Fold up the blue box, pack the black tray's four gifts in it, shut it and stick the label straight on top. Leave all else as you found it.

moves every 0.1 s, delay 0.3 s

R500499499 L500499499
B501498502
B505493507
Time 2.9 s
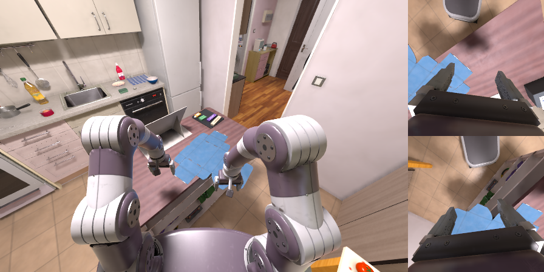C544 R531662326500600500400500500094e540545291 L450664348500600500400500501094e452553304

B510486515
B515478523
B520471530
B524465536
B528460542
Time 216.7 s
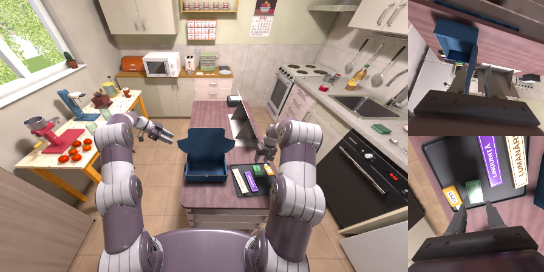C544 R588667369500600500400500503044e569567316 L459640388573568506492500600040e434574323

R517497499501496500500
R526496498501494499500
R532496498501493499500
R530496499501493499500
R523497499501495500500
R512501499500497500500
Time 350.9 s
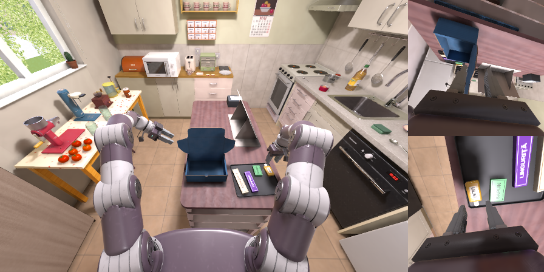C544 R604668369500600501401501489044e578571316 L459640388573568506492500600040e434575323

R491498499500502500500
R483497499500504500500
R474495499499506501500
R468494498499508501500
R470495498499507501500
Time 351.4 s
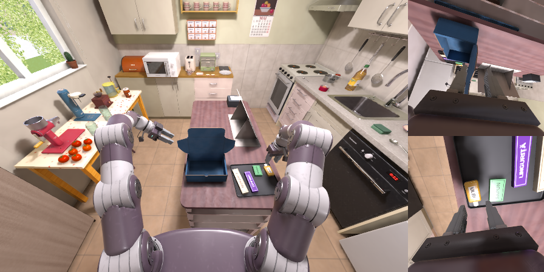C544 R603667369501600501400501490044e577571316 L459640388573568506492500600040e434575323

R477497499499505500500
R487502499500503500500
R496506499
R500505499500500501500
hold
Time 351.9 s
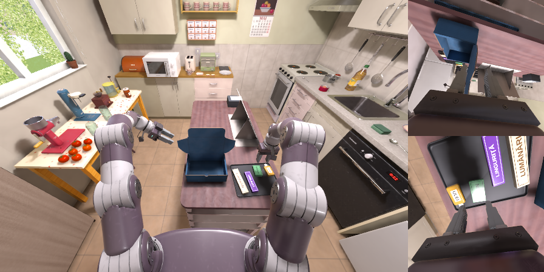C544 R589666369500600500400500502044e570567316 L459640388573568506492500600040e434575323

hold
hold
R508497499500498500500
R517496499501496500500
R526496498501494499500
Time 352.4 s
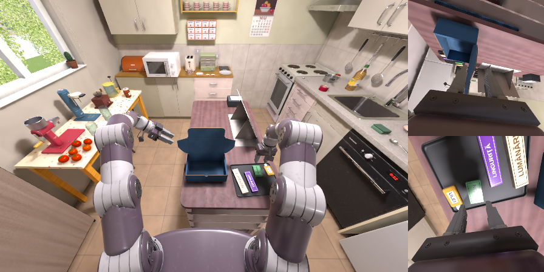C544 R588668369500600500400500503044e569568316 L459640388573568506492500600040e434575323

R531496498501492499500
R529496498501493500500
R522497499501495500500
R512501499500497499500
R504505499
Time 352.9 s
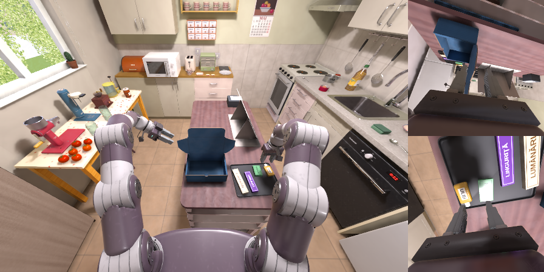C544 R598666369500600501400500494044e574569316 L459640388573568506492500600040e434575323

R500504499
hold
hold
hold
R492498499500502500500
